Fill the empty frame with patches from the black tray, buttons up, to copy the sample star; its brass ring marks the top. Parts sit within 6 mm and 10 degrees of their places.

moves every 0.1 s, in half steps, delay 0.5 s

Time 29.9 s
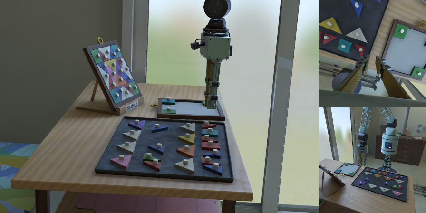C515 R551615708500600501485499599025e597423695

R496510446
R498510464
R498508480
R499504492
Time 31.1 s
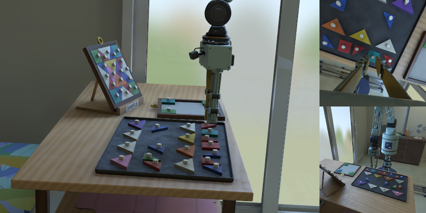C515 R549618678500600500485500599025e593424673

R500514500
R502506500
hold
hold
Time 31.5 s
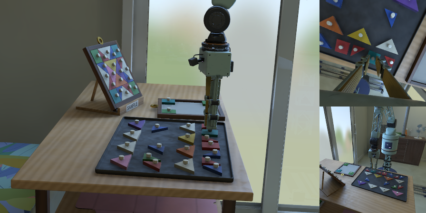C515 R549625678500600500485500599025e589429673

R500498500500500500485
hold
hold
hold
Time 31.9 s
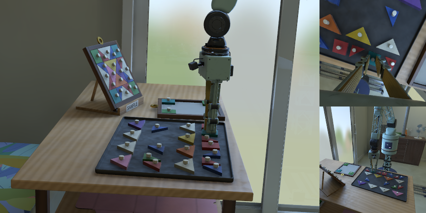C515 R549627678500600500485500599025e589431674

hold
R500500500500500500495
hold
hold
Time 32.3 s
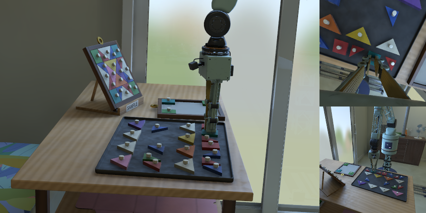C515 R549627678500600500485500599014e589431674

R500478500
R500456504
R502448516
R502458532
R506472554500498498500
